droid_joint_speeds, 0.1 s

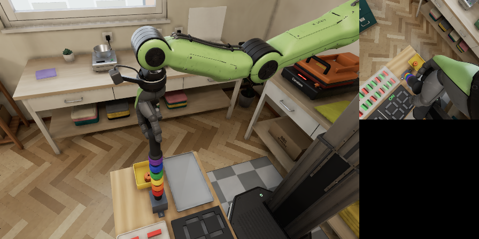R joints 67 3 42 -109 79, 683 -168 419, -8 58 -81, 12 -80 -58, 48, tips 16 14 125, 24 78 126, 6 77 125, -10 42 60. Torso joints 927. Base. Camera 772 172 815, -31 -65 -69, -92 38 5

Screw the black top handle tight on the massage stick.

[0.34, -0.03, -0.71, 0.51, -2.11, 0.49, 0.000, 0.000, 0.000, 0.000, 0.000, 0.000, 0.010, 0.007, -0.002, 0.000, -0.004, 0.019, -0.001, 0.000, 0.000, 0.00]
